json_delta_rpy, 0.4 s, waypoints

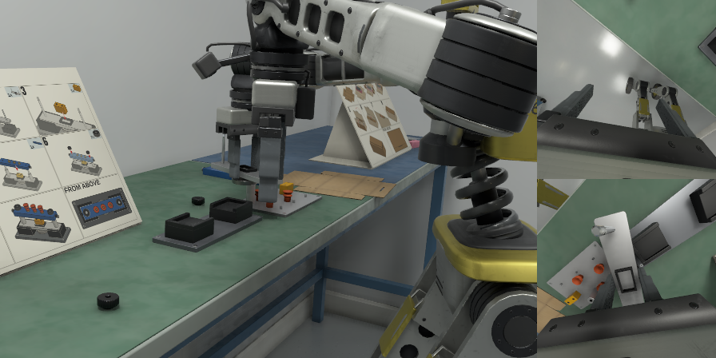R 380 -131 86, 0 0 -100, 72 69 0, 40. L 301 292 167, 0 0 -100, 0 -100 0, 110. Base. Camera 255 1020 331, 7 -97 -22, -100 -8 5

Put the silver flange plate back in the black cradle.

{"right": {"position": {"x": 4.2, "y": 67.4, "z": -5.4}, "rotation": {"roll": 0.1, "pitch": 0.0, "yaw": -28.5}, "grip": 0.00}, "left": {"position": {"x": -0.2, "y": 0.1, "z": -0.1}}, "base": {"forward": -0.1, "left": 0.0, "turn_left": 0.0}}
